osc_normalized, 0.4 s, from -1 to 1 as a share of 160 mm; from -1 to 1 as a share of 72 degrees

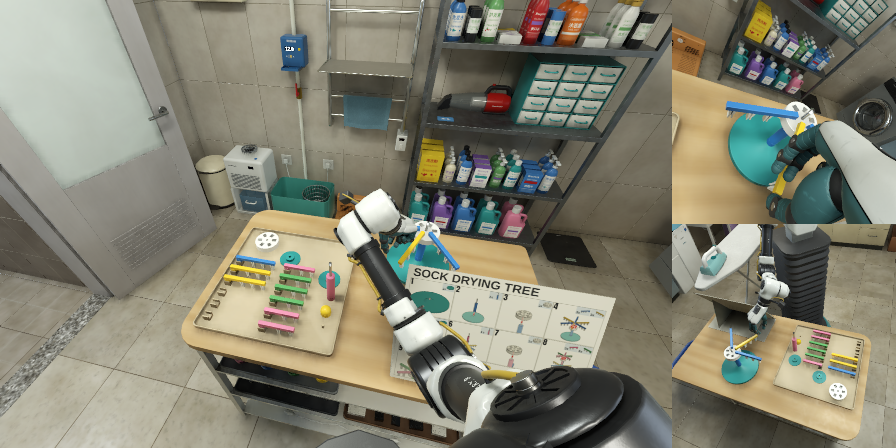R 469 -447 214, 0 -1 -100, 32 -95 1, 19, tips 15 29 124, 24 64 125, 6 64 125, -10 40 66, -22 39 60. Base. Head -30 42. Camera 64 -46 790, 64 -37 -67, -50 -87 0

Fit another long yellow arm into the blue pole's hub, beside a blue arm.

[0.003, 0.029, -0.007, 0.001, 0.002, 0.012, 0.59, 0.000, 0.000, 0.000, 0.000, 0.000, 0.000, 0.000, 0.000, 0.000, 0.000, 0.000, 0.000, 0.000, 0.000, 0.000, 0.000, 0.000, 0.000, 0.000, 0.000]
